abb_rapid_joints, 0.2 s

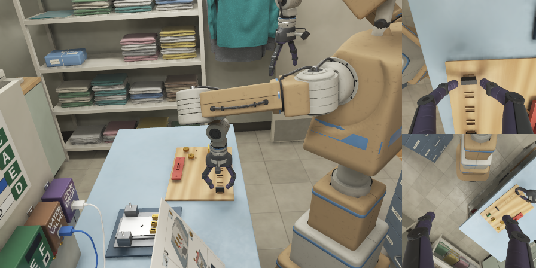R joints 133 -2 -99 84 -84 43 85, 343 -50 393, 0 0 -100, 0 100 0, 126, tips 0 -74 146, 0 74 147. L joints 81 42 -112 103 -64 -13 15, 338 299 40, 0 0 -100, 71 71 0, 41, tips 0 29 146, 0 -28 146. Torso joints 573. Base. Camera -312 919 780, 66 -56 -50, -67 -74 -5
T_ROB_R: MoveAbsJ [132.8,-2.2,-99.5,84.5,-83.6,43.0,85.5], vmax, fine, tool0;
T_ROB_R: g_MoveTo 126.1;
T_ROB_R: Set_thumb [0.0,-74.4,146.1];
T_ROB_R: Set_index [0.0,73.6,146.7];
T_ROB_L: MoveAbsJ [81.3,41.8,-112.3,103.2,-63.6,-13.2,14.7], vmax, fine, tool0;
T_ROB_L: g_MoveTo 40.8;
T_ROB_L: Set_thumb [0.0,29.0,145.8];
T_ROB_L: Set_index [0.0,-28.4,146.3];
Set_torso [573.2];
Set_base [0.0,0.0,0.0];

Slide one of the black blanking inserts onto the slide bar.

T_ROB_L: MoveAbsJ [80.3,41.4,-112.5,102.1,-62.7,-13.5,13.4], vmax, fine, tool0;
T_ROB_L: g_MoveTo 41.4;
T_ROB_L: Set_thumb [0.0,29.6,145.6];
T_ROB_L: Set_index [0.0,-28.7,146.4];
